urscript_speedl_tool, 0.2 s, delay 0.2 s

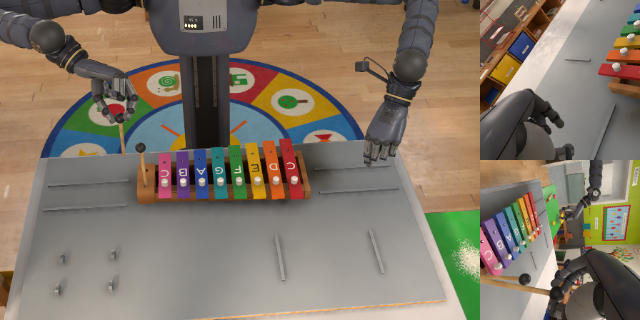R -257 848 980, 24 71 -66, 97 -12 22, 15, tips 15 33 124, 24 63 125, 6 63 125, -10 43 56, -22 42 51. L 315 964 980, 0 100 0, 49 0 87, 14, tips 15 -27 124, 15 -68 126, 6 -43 74, -10 -40 66, -22 -39 59. Camera 1104, 1 71 71, 100 -1 0

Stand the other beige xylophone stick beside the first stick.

speedl(in_tool([0.108, 0.050, 0.038, -0.49, -0.30, -0.29]), a=5) # right
rq_move(255) # right
set_thumb([0.000, 0.000, 0.000]) # right
set_index([0.000, 0.000, 0.000]) # right
set_middle([0.000, 0.000, 0.000]) # right
set_ring([0.000, 0.000, 0.000]) # right
set_little([0.000, 0.000, 0.000]) # right
speedl(in_tool([0.000, 0.000, 0.000, 0.00, 0.00, 0.00]), a=5) # left
rq_move(218) # left
set_thumb([0.000, 0.000, 0.000]) # left
set_index([0.000, 0.000, 0.000]) # left
set_middle([0.000, 0.000, 0.000]) # left
set_ring([0.000, 0.000, 0.000]) # left
set_little([0.000, 0.000, 0.000]) # left
